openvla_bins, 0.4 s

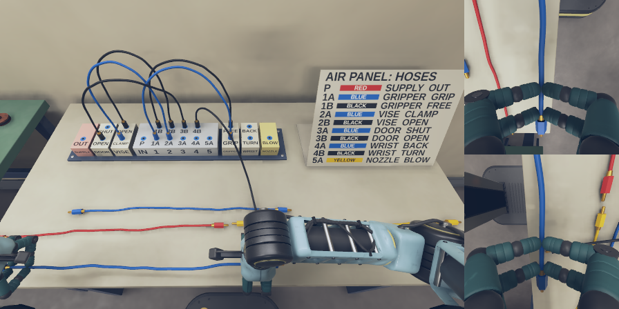R 47 250 514, -2 58 82, -1 -82 58, 0, tips 19 -8 109, 19 8 109, -19 10 109, -19 -9 109. L -464 255 510, 0 58 82, 1 82 -58, 0, tips 19 8 109, 19 -8 109, -19 -10 109, -19 9 109. Base. Head 0 54. Camera 643, 0 -58 -81

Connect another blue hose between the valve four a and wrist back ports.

128 128 127 128 128 128 1 128 126 129 128 131 130 128 131 130 128 125 130 128 127 127 128 128 128 0 128 130 130 128 125 131 128 125 130 128 131 130 128 128 128 128 128
